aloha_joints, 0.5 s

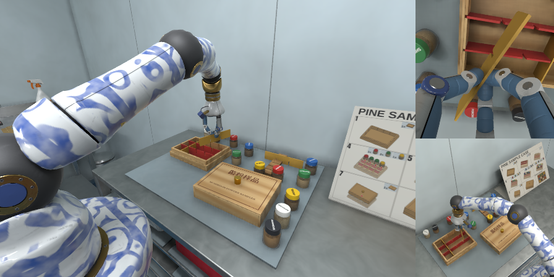R joints 5 62 45 57 -42 71 -36, 668 152 972, 6 2 -100, 36 93 4, 0, tips 0 -10 147, 5 4 146, -5 4 146. Torso joints 590. Base. Camera 69 -336 1282, 69 61 -39, 65 -76 -5
[0.094, 1.088, 0.785, 0.991, -0.727, 1.238, -0.629, 0.00, 0.000, -0.010, 0.147, 0.005, 0.004, 0.146, -0.005, 0.004, 0.146, 0.590, 0.000, 0.000, 0.000]

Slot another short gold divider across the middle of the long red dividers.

[0.000, 1.137, 0.856, 0.956, -0.775, 1.295, -0.839, 0.07, 0.000, 0.008, 0.137, -0.014, -0.008, 0.131, 0.014, -0.008, 0.131, 0.590, 0.000, 0.000, 0.000]
